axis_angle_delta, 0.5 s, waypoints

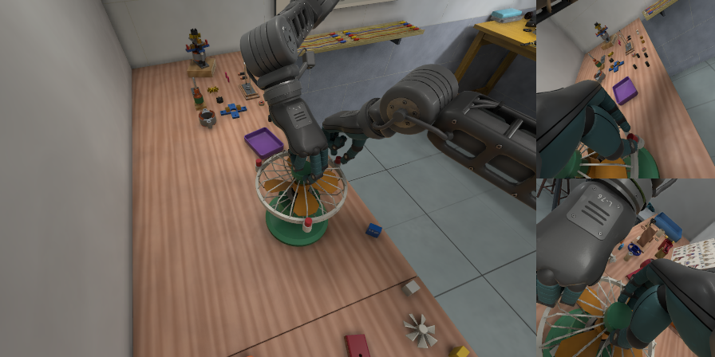R 393 7 198, 0 1 -100, -17 99 1, 38, tips 15 15 124, 24 68 126, 6 68 125, -10 43 56. L 292 -21 176, 1 0 -100, -25 97 -1, 6, tips 15 -31 125, 15 -61 125, 7 -44 68, -10 -41 60. Base. Camera 568 296 560, -21 -61 -76, -94 34 -1

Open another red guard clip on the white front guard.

right position: -0.2 -0.4 -1.1; rotation: -0.99 0.05 -0.11 1.1; gripper: 2.3; thumb: 0.2 2.7 -0.6; index: -0.2 -1.5 -0.4; middle: -0.1 -1.1 -0.5; ring: 0.0 0.0 0.0
left position: -0.3 6.4 4.6; rotation: -0.01 0.01 1.00 15.3; gripper: 1.6; thumb: 0.0 0.6 0.0; index: -0.1 -0.7 0.0; middle: -0.1 0.1 0.5; ring: 0.0 0.1 0.5
base: 0.0 0.0 0.0
